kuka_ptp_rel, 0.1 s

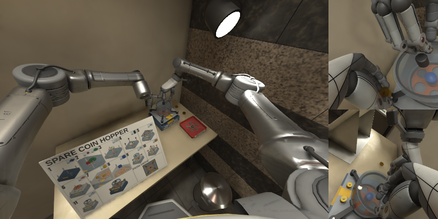R joints 72 41 -60 70 112 -77 -65, 710 -136 168, 1 0 -100, -22 97 0, 9, tips 16 38 134, 25 63 135, 6 64 135, -11 64 132. L joints 90 31 -95 74 -116 52 -111, 715 -13 125, 0 0 -100, -99 13 0, 18, tips 16 -35 134, 25 -68 135, 6 -70 136, -11 -63 131. Torso joints 764. Base. Head -10 44. Camera 133 -14 646, 71 -12 -70, -17 -99 0

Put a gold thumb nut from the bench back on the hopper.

R: GRIP(10.7)
L: PTP_REL {A1 -0.04, A2 -0.05, A3 -0.02, A4 -0.02, A5 -0.06, A6 -0.02, A7 0.05}
L: GRIP(3.0)
L: SET_thumb({thumb_x 0.0, thumb_y 0.0, thumb_z 0.9})
